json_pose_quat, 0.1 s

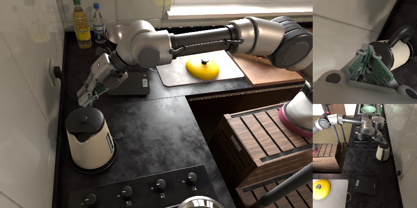R 395 820 296, -4 72 -69, 4 -69 -72, 0. Camera -64 781 763, 61 -26 -75, -30 -95 9
{"arm": {"position": [0.395, 0.820, 0.296], "rotation": [0.391, -0.920, -0.026, 0.009], "gripper": 0.000}}

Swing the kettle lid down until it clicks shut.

{"arm": {"position": [0.367, 0.825, 0.281]}}
